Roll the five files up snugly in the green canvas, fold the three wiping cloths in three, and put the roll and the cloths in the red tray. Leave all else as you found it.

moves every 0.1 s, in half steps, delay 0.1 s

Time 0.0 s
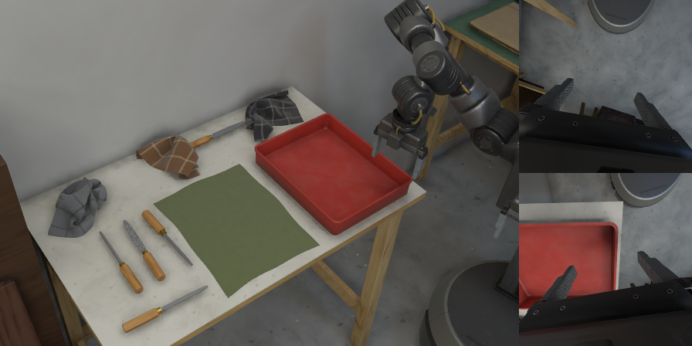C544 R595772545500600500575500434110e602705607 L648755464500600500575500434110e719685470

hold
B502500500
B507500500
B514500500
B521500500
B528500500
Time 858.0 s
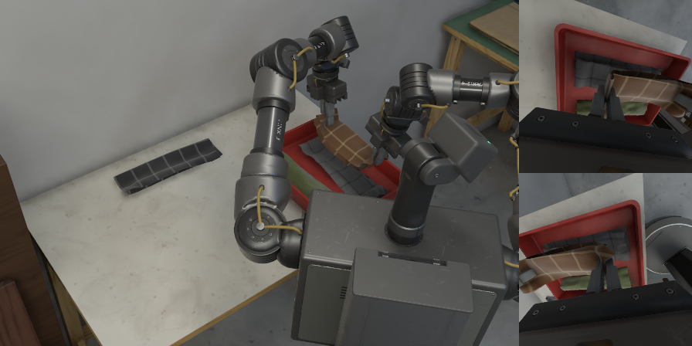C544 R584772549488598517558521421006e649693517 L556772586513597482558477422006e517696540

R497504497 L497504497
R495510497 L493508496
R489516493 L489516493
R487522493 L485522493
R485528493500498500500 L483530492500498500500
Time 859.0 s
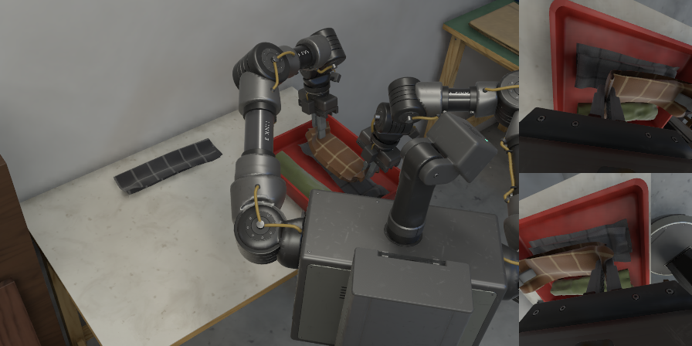C544 R579783547488598516559521422006e645700521 L551783584513597482558477422006e508701543

R502536500 L500538502
R505534503 L505536505
R509530506 L508530508
R513526507 L510524508
R511520507 L511518507
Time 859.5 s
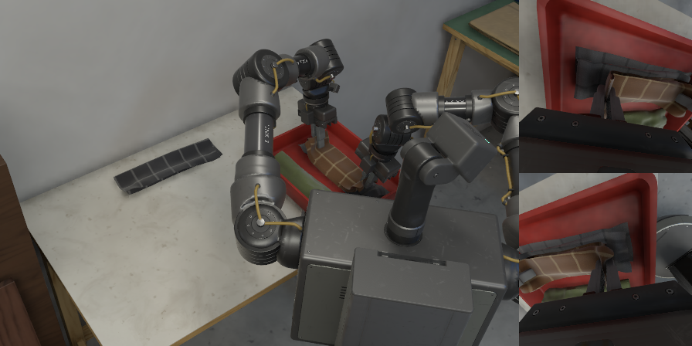C544 R580792548488598516559521422006e646706523 L552792585513597482558477422006e508707545

R509514506 L509514506
R507508504 L505510505
R505506503 L503506503
hold
hold
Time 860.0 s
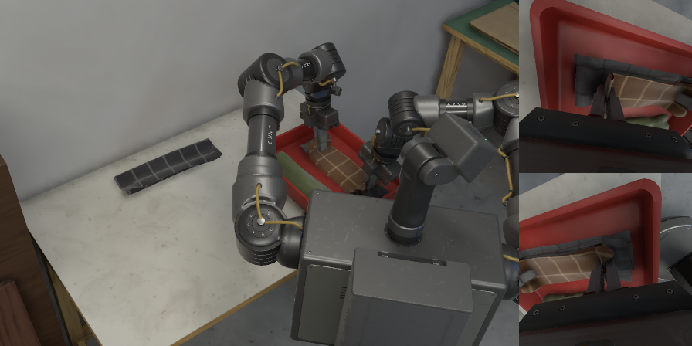C544 R582795549488598517559521422006e647709524 L554795586513597482558477422006e511710546

hold
R501498494500500500515 L495500503500498500514
R506500491498498500524 L494500509502498500524
R509500488493500494500 L491500512507500506500
R511500488488500491517 L491500512512502509524
R509498488486500489500 L492498510514500511500
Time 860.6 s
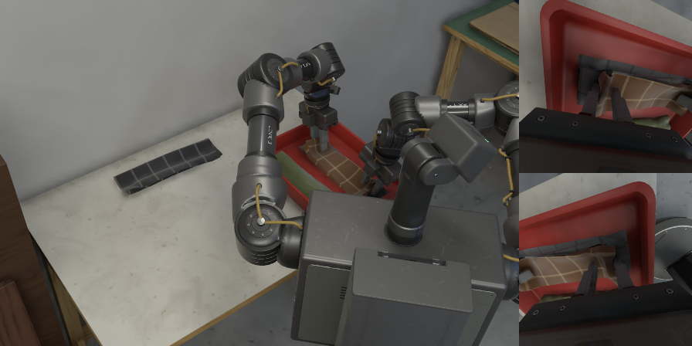C544 R583795548489598515559518422030e648709524 L553795587512598484559480422030e511710546

R507498489486500489500 L492498510514500511500
R504496493490500492500 L497496505510500508500
R502494498 L498494502
R502488500 L500486500
R500480500e499480494 L500480500
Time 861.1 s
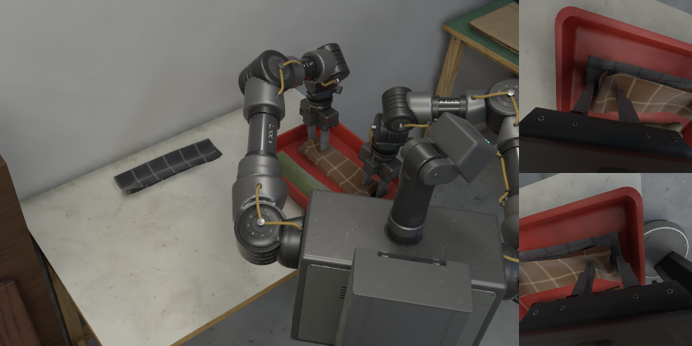C544 R585794546496600505560506420040e643707524 L551795589505600493560491421040e511708545

R500470500e500470490 L500470498
R498462500500500500505e499462485 L500462498500500500505
R498456498e500460484 L498454498
R497454495500500500508 L497454497500500500506
R495458493 L493458496
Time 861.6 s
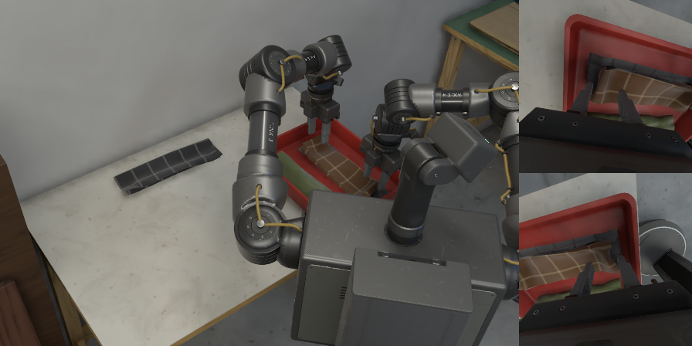C544 R584787546496600505560507420045e643700521 L551787589505600493560492421045e512703543

R492462490500500500504e495468485 L487464495500500500504
R492472490e493472486 L487472495
R492480490 L491480496
L495490497
hold
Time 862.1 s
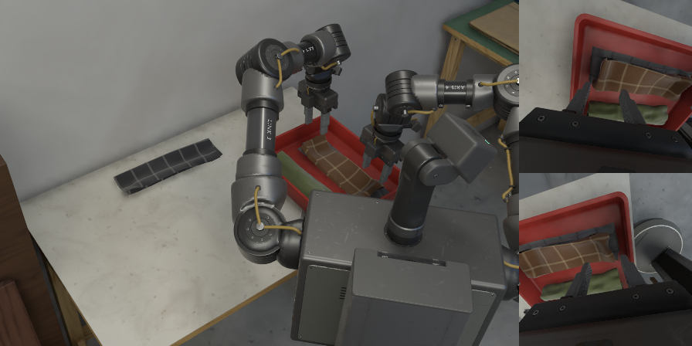C544 R583778543496600505560507420052e641693518 L548778588505600493560492421052e510697541

R502500500 L500500500
hold
hold
hold
L500504502500500500496
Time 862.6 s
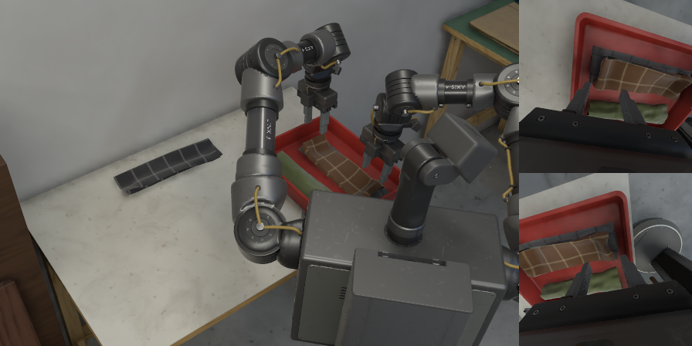C544 R583778543496600505560507420052e641693518 L548778588505600493560492421052e509697541

L499508506502500502500
L498514510505500503496
L497518514507500504500
L495524515507500504496
L495528515507500506500
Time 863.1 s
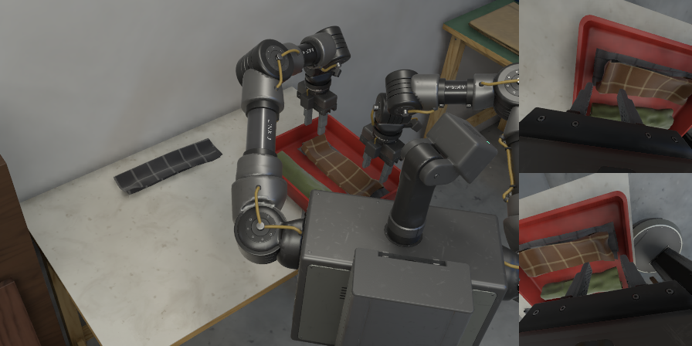C544 R583778543496600505560507420052e641693518 L548781590503600497560496420041e510698542

L495532515505498505496
L495534513503498503500
L495532511502500500496
L496528509
L497526505500500500496
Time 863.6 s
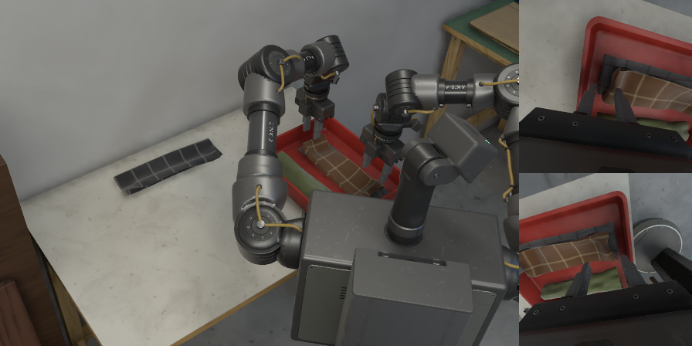C544 R583778543496600505560507420052e641693518 L546789594500600500561500421033e511703543

L500524502
L502518498502500500496
L503514495
L506508491500500500496
L508504490
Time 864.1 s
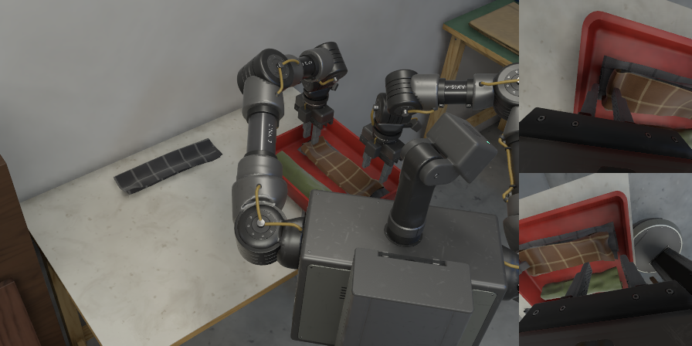C544 R583778543496600505560507420052e641693518 L547794594500600500561500421021e511707545

L509502488500500500496
L509502488
L508504490500500500496
L506506491
L506508493500500500497
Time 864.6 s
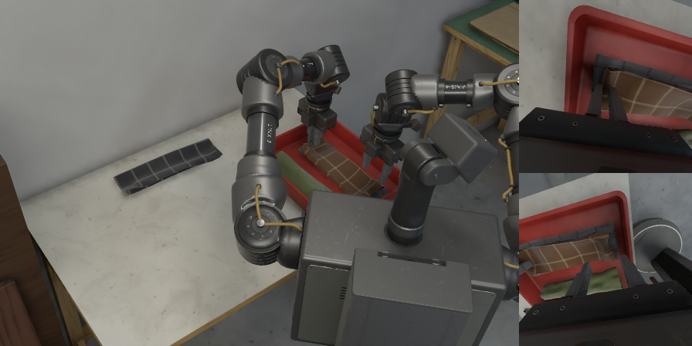C544 R583778543496600505560507420052e641693518 L549795591500600500561500421013e510707545

L505506495
L503504495500500500497
L501504496
hold
hold
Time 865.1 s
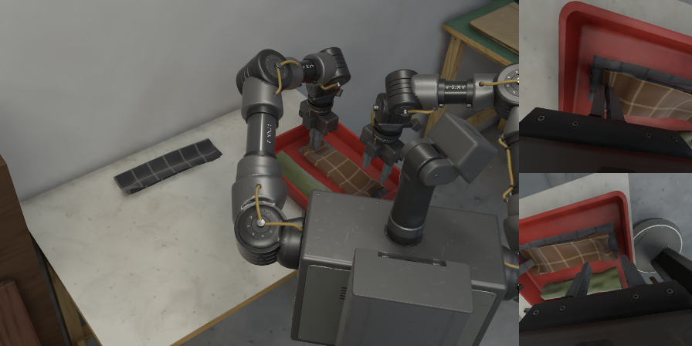C544 R583778543496600505560507420052e641693518 L550796590500600500561500421006e510707545

L500502500500500500497
hold
L500502498
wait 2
L500498500498500500506
L500494500
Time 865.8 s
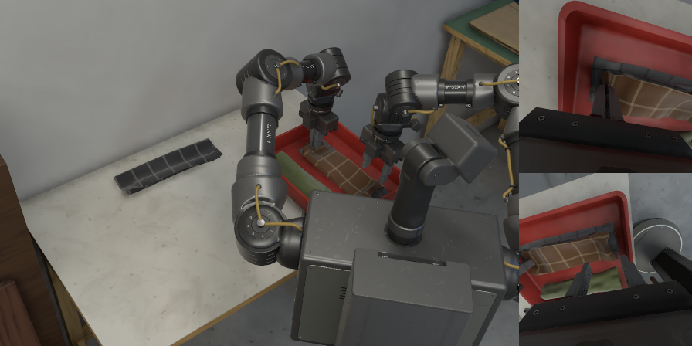C544 R583778543496600505560507420052e641693518 L550796590500600501561501421004e510707545

L498490502
L497486503
L497484503
L497484505
L494486507
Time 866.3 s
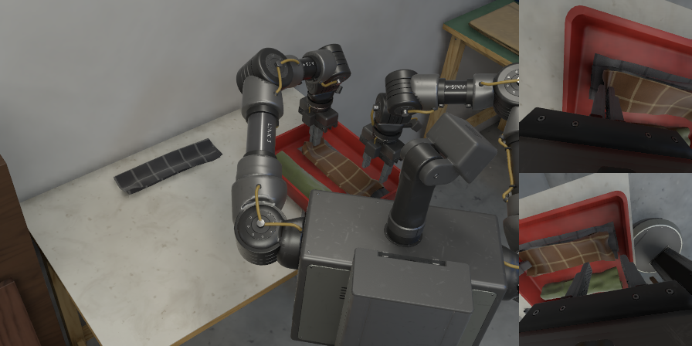C544 R583778543496600505560507420052e641693518 L549793590500600500561500421004e510706544

L492486508
L492490508
L494492509
L494494507
hold
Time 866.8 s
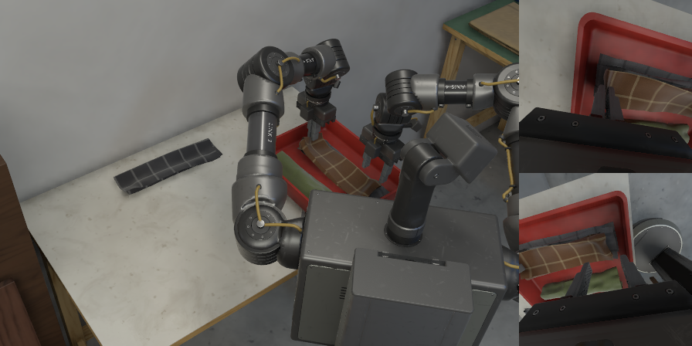C544 R583778543496600505560507420052e641693518 L548791592500600500561500421004e511705544

hold
hold
hold
L500500502503500503500
L497500503509500506500
L497502503512500509500
